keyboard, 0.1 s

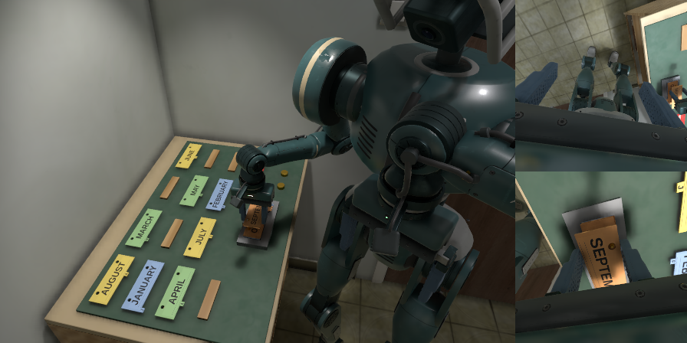R -23 777 738, 1 100 -1, -97 1 24, 49. L 167 424 312, 0 100 0, -71 0 70, 110. Base. Camera 862, -1 64 77, 100 2 0

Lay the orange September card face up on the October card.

R> f6 x7
